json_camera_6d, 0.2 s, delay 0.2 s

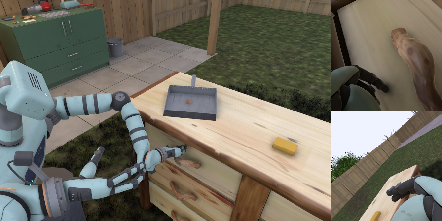R -92 98 469, 43 -47 77, 90 29 -32, 81, tips 13 -10 103, 18 89 104, 3 90 105. L 55 170 1092, 20 -25 95, -98 3 22, 54, tips 13 11 103, 14 -76 106, 5 -36 62. Camera 1556, 0 -82 -57
{"right": {"position": [-0.092, 0.098, 0.469], "rotation": [0.070, -0.834, -0.547, 0.902, 0.287, -0.323], "gripper": 0.081, "thumb": [0.013, -0.010, 0.103], "index": [0.018, 0.089, 0.104], "middle": [0.003, 0.090, 0.105]}, "left": {"position": [0.055, 0.170, 1.092], "rotation": [0.079, 0.968, 0.239, -0.976, 0.025, 0.218], "gripper": 0.054, "thumb": [0.013, 0.011, 0.103], "index": [0.014, -0.076, 0.106], "middle": [0.005, -0.036, 0.062]}}

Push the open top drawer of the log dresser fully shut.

{"right": {"position": [-0.091, 0.098, 0.470], "rotation": [0.070, -0.835, -0.545, 0.902, 0.287, -0.323], "gripper": 0.081, "thumb": [0.013, -0.010, 0.103], "index": [0.018, 0.089, 0.104], "middle": [0.003, 0.090, 0.105]}, "left": {"position": [0.048, 0.173, 1.084], "rotation": [0.083, 0.968, 0.238, -0.977, 0.032, 0.209], "gripper": 0.058, "thumb": [0.013, 0.011, 0.103], "index": [0.013, -0.084, 0.105], "middle": [0.005, -0.037, 0.062]}}
